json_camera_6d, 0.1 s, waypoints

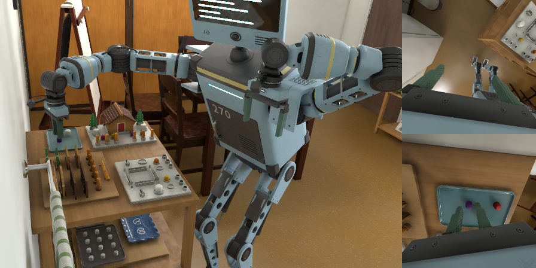R -547 -3 1511, -8 90 43, -66 -37 65, 29. L 176 -28 1129, -8 90 43, -68 -37 64, 110. Base. Camera 740, 8 -90 -43
{"right": {"position": [-0.547, -0.003, 1.511], "rotation": [-0.749, 0.235, -0.619, -0.658, -0.374, 0.654], "gripper": 0.029}, "left": {"position": [0.176, -0.028, 1.129], "rotation": [-0.732, 0.240, -0.637, -0.676, -0.371, 0.637], "gripper": 0.110}, "base": [0.000, 0.000, 0.000]}

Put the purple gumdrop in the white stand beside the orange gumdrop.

{"right": {"position": [-0.547, 0.004, 1.514], "rotation": [-0.750, 0.235, -0.618, -0.657, -0.374, 0.655], "gripper": 0.029}, "left": {"position": [0.176, -0.028, 1.129], "rotation": [-0.732, 0.240, -0.637, -0.676, -0.371, 0.637], "gripper": 0.110}, "base": [0.001, 0.000, 0.001]}
